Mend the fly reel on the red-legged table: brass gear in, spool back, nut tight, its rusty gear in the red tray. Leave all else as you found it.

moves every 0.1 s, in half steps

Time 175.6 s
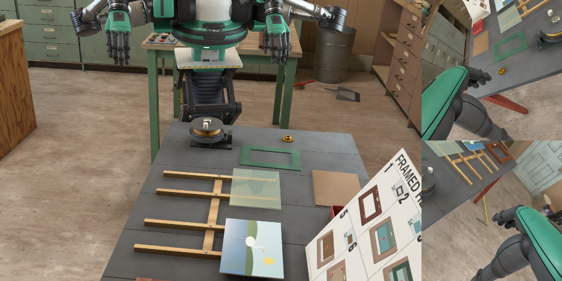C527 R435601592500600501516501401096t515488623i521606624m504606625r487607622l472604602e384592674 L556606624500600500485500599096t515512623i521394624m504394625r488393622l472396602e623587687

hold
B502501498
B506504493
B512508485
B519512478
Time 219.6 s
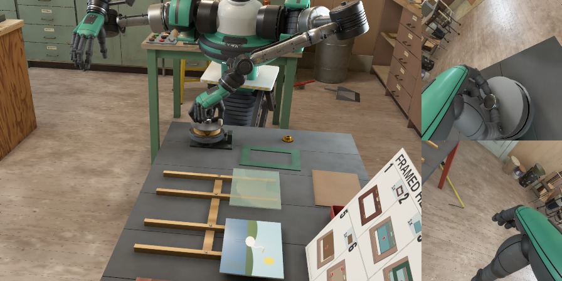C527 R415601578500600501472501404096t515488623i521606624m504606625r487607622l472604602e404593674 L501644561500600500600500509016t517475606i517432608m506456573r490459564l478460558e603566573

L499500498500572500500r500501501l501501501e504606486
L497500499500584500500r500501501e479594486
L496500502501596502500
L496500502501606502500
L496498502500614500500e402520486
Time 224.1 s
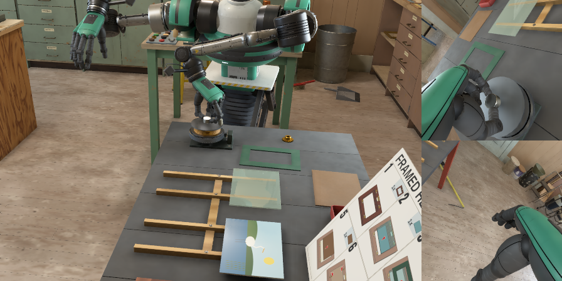C527 R415601578500600501472501404096t515488623i521606624m504606625r487607622l472604602e404592674 L502643563499600500416500554010t517470606i518436608m507455562r490458556l478459551e562572572

L499498498501472497500
hold
L499498498500500500500
hold
L499496498
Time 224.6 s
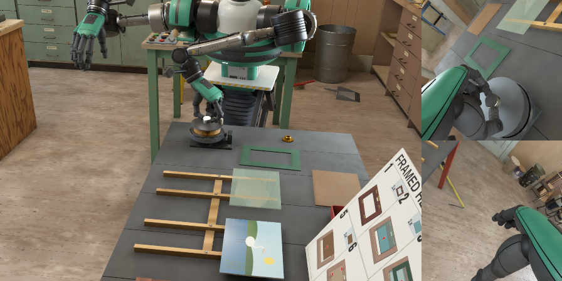C527 R415601578500600501472501404096t515488623i521606624m504606625r487607622l472604602e404593674 L502643563500600500413500548010t517470606i518436608m507455562r490458556l478459551e559571572

L499492498e497486504
L499488498e498478505
L500486500t501493497i501509495r500499499e497476506
L501490502t501496499i501506497e497486504
Lt501497499e499490503
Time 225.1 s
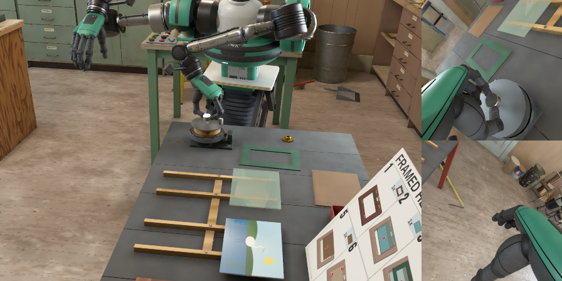C527 R415601578500600501472501404096t515488623i521606624m504606625r487607622l472604602e404592674 L502640563500600500413500548010t519470606i518436608m507455562r490457556l478459551e559566574

Lt500497499
hold
hold
L507484501500504500500
L514470501500514500500
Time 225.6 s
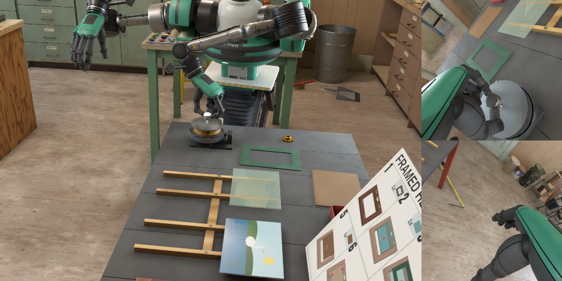C527 R415601578500600501472501404096t515488623i521606624m504606625r487607622l472604602e404593674 L503638563500600500414500551010t519471607i518436608m507455562r490457556l478459551e560565574

L522474504500540500500
L531488506500566500500
L536496508500578500500t500496498
L541498510500582500500t500494497i501507496e588470499
L543500509500584500500t500493497i502508496e599472504
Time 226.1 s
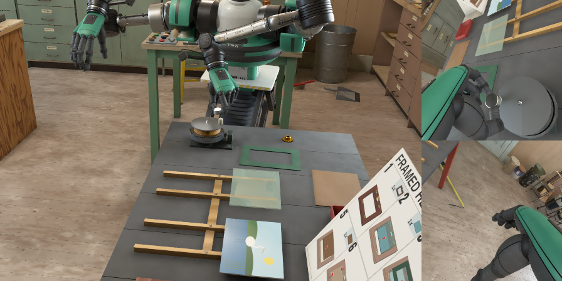C527 R415601578500600501472501404096t515488623i521606624m504606625r487607622l472604602e404592674 L512636564500600500462500592010t519471606i518436608m507455562r490457556l478459551e577558572

L543500509502584499500t500492497i502509496e608484508
L541502510502582499500t500491496i502510495e616496513
L540500508501582502500i501511495e624504525
L540500508501584502500e630516536
L540502508500584500500e633524545
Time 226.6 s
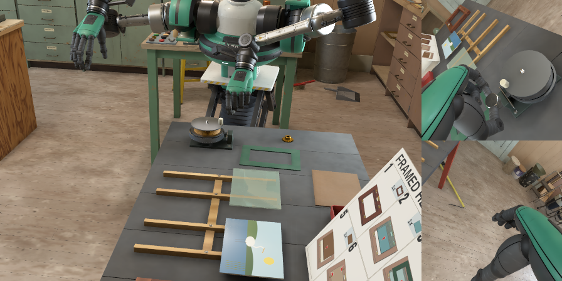C527 R415601578500600501472501404096t515488623i521606624m504606625r487607622l472604602e404593674 L523636567500600500538500593010t518470606i518437608m507455562r490457556l478459551e608557578

L541502510500584500500e627538555
L541504512501582502500e616556561
L536508508503578501500
L531514504502574499500
L527524504501562502500
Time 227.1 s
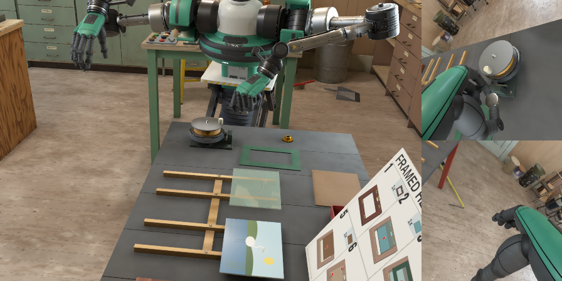C527 R415601578500600501472501404096t515488623i521606624m504606625r487607622l472604602e404592674 L532639569500600499590500544010t518470606i518436608m507455562r490457556l478459551e634568591

L527538504501546502500e532544522
L524560503502528499500e517554511
L514580501e505554497
L504576500500502500500e494538489
L501560502e492518489
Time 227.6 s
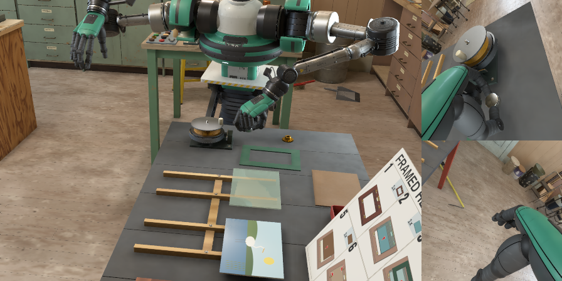C527 R415601578500600501472501404096t515488623i521606624m504606625r487607622l472604602e404592674 L536656569500600500596500528010t518470606i518436608m507455562r490457556l478459551e637579593

L500538500
hold
hold
hold
L501500502
L500504500
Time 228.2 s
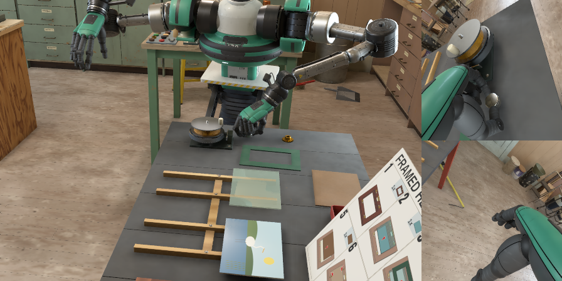C527 R415601578500600501472501404096t515488623i521606624m504606625r487607622l472604602e404592674 L536659569500600500596500528010t518470606i518436608m507455562r490457556l478459551e637581592

L500508500
L500508500e500512500
L500508500e504516503
L500510500
L500510500
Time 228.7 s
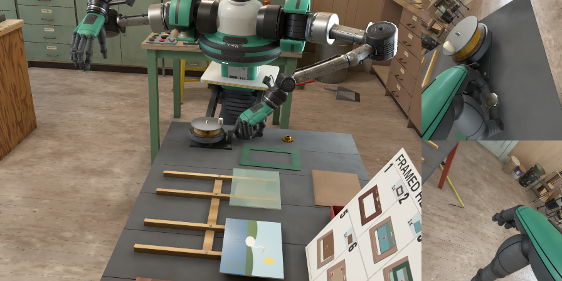C527 R415601578500600501472501404096t515488623i521606624m504606625r487607622l472604602e404593674 L536662569500600500596500528010t518470606i518437608m507455562r490457556l478459551e636583592

L500498500
hold
L500498500
hold
hold
